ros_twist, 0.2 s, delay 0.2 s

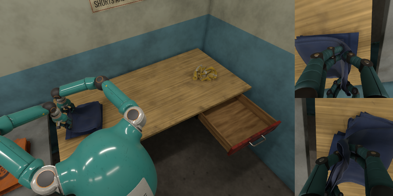R 600 20 937, 21 2 -98, -11 -99 -4, 0, tips 0 -1 143, 12 16 145, -12 17 145. L 478 79 939, 9 -6 -99, 52 85 0, 0, tips 0 3 144, 12 -11 145, -12 -9 147. Base. Camera -412 8 1871, 55 -39 -73, -64 -76 -8

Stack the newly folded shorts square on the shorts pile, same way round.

right_twist: {linear: {x: 0.015, y: 0.031, z: -0.077}, angular: {x: 0.00, y: -0.02, z: 0.00}}
right_gripper: {position: 0.000}
right_thumb: {thumb_x: 0.000, thumb_y: 0.000, thumb_z: 0.000}
right_index: {index_x: 0.000, index_y: 0.000, index_z: 0.000}
right_middle: {middle_x: 0.000, middle_y: 0.000, middle_z: 0.000}
left_twist: {linear: {x: 0.015, y: 0.030, z: -0.073}, angular: {x: 0.00, y: 0.00, z: 0.00}}
left_gripper: {position: 0.000}
left_thumb: {thumb_x: 0.000, thumb_y: 0.000, thumb_z: 0.000}
left_index: {index_x: 0.000, index_y: 0.000, index_z: 0.000}
left_middle: {middle_x: 0.000, middle_y: 0.000, middle_z: 0.000}
cmd_vel: {linear: {x: 0.000, y: 0.000}, angular: {z: 0.00}}
